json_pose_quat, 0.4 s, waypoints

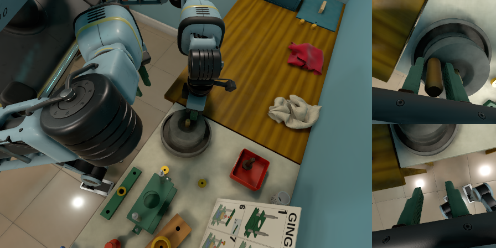R 340 68 153, 30 -10 -95, -29 -96 1, 37. L 510 58 97, 1 0 -100, -1 -100 0, 32. Base. Camera 512 -309 665, -3 48 -87, 98 20 8
{"right": {"position": [0.340, 0.068, 0.153], "rotation": [0.027, 0.977, -0.144, 0.155], "gripper": 0.037}, "left": {"position": [0.510, 0.058, 0.097], "rotation": [0.001, -1.000, 0.003, -0.003], "gripper": 0.032}, "base": [0.000, 0.000, 0.000]}

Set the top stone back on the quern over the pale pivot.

{"right": {"position": [0.340, 0.068, 0.152]}, "left": {"position": [0.510, 0.058, 0.108], "rotation": [-0.001, -1.000, 0.003, -0.001]}}
